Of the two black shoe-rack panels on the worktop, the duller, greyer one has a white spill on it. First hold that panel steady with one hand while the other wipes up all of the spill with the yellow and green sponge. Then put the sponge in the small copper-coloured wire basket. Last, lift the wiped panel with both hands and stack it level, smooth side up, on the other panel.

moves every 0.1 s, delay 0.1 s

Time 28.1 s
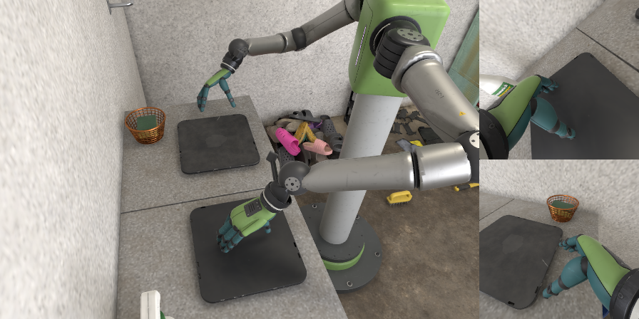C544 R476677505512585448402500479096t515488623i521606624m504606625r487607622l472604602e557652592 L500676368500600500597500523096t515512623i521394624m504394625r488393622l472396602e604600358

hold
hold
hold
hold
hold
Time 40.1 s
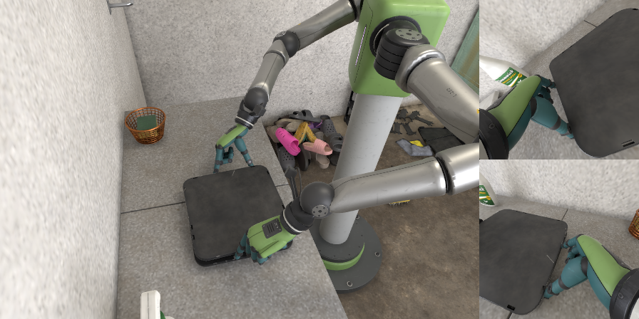C544 R492678425515584447404500474071t514487623i515604624m506544574r490540566l478539559e538633538 L510678357499600506597500524072t516512623i515395624m506456574r491460567l479461560e614599359

R505505493498504500500 L497506506500502500500
R505503493498504500500t521511502i501504499 L497505506t512502499
R504501493t523511502 Li504500500
Rt523511502i501504498 L498501507
R503499493t523511502
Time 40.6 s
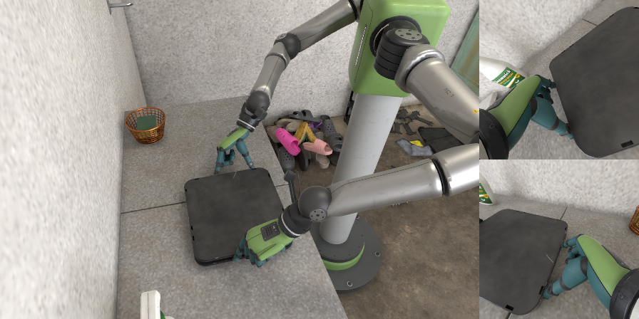C544 R493681425514583447403500475073t515486622i516606624m506544574r490540566l478539559e539635538 L509680357498600506597500523072t515512623i515394624m506456574r491460567l479461560e612599359

R503499493t522512502 Lt514502499
Rt520513503 L499500507
Rt519513503 Lt515502499
R503499494t519514503i500504498 L499500506
R501499500 L500500499
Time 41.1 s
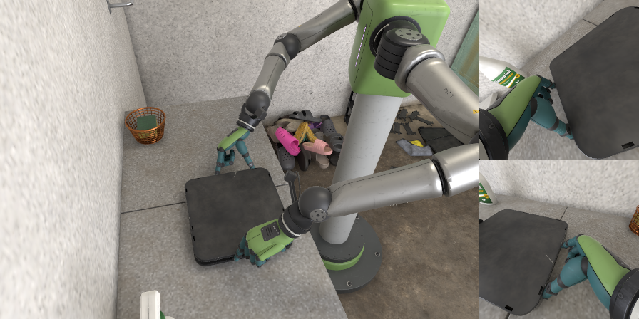C544 R493681425514583446403500475072t516487623i516605624m506544574r490540566l478539559e539635539 L509680357498600506597501523072t516513623i515395624m506456574r491460567l479461560e612599359

R499497506 L502498493i504499500
R499488505i500502499 L502487495t512500500
R500479503t510506500 L500477500t508500500
R499473506t507502500i500502500 L495476511t504499500i501497499e504502501
R497471513t504499499 L490480522499500500500i501496499
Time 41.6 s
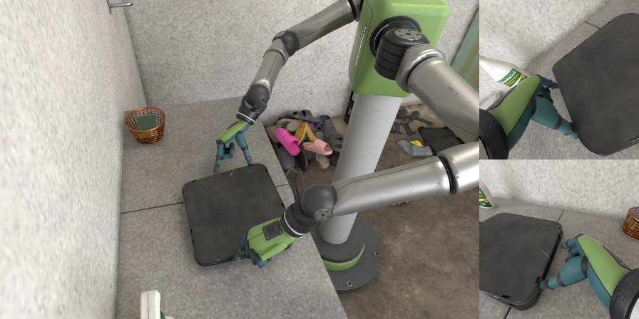C544 R493675428513583446403500476061t527497625i516603625m506544574r490540566l478539559e538634542 L509674355499600506597500522072t524514623i518397625m506456574r491460567l479461560e614598359

R495473520t503497499e491486521 L485488534t502499500i500495498
R495474525t503496499e489479526 L482497541498499499500t502499500i498498499
R494475528t501497499e489474529 L480500545t503499501i497500500
R494477528t502498499e492479529 L481500545498499500500t507499500i497501500
R494478528t504500500e496485527 L481500545498499500500t508499500
